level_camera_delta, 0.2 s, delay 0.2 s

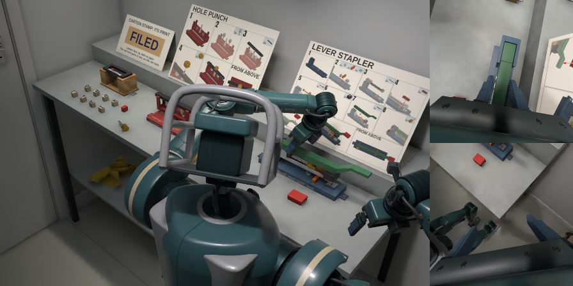R 376 780 775, -7 91 41, 98 -1 21, 105. L 254 870 1213, -31 91 29, 67 -1 75, 34. Base. Camera 966, 0 58 82, 100 -1 0

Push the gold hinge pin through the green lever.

R500500500 L466449514500501500503
